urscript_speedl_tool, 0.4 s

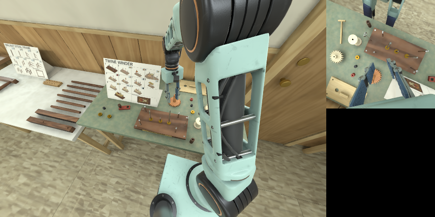R 58 493 421, 9 98 -19, -90 0 -43, 45. Base. Camera 690, 0 82 57, 100 0 0

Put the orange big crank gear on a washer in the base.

speedl(in_tool([-0.165, -0.132, 0.057, 0.00, -0.34, 0.05]), a=5)
rq_move(173)
set_base([0.000, 0.000, 0.000])
